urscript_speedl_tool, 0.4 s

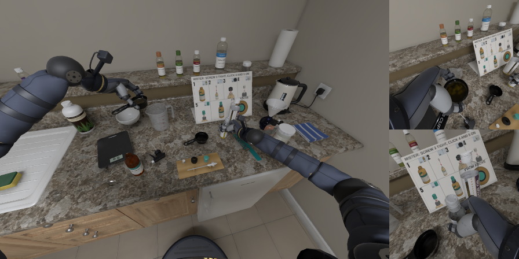R 151 519 530, -73 60 33, 41 1 91, 10, tips 15 33 124, 23 56 125, 6 60 125, -10 42 58, -21 40 53. L -229 293 458, 50 86 4, 9 0 -100, 59, tips 15 -9 124, 24 -84 126, 6 -82 125, -10 -42 58, -22 -40 53. Base. Head -3 45. Camera 1517, 0 71 71, 100 0 0

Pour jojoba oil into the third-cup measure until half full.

speedl(in_tool([-0.037, -0.001, 0.030, 0.03, -0.08, 0.04]), a=5) # right
rq_move(255) # right
set_thumb([-0.001, -0.003, 0.000]) # right
set_index([0.000, 0.000, 0.000]) # right
set_middle([0.000, 0.000, 0.000]) # right
set_ring([0.000, 0.000, 0.000]) # right
set_little([0.000, 0.000, 0.000]) # right
speedl(in_tool([0.000, 0.000, 0.000, 0.00, 0.00, 0.00]), a=5) # left
rq_move(139) # left
set_thumb([0.000, 0.000, 0.000]) # left
set_index([0.000, 0.000, 0.000]) # left
set_middle([0.000, 0.000, 0.000]) # left
set_ring([0.000, 0.000, 0.000]) # left
set_little([0.000, 0.000, 0.000]) # left
set_base([0.000, 0.000, 0.000])
set_head([0.00, 0.00])
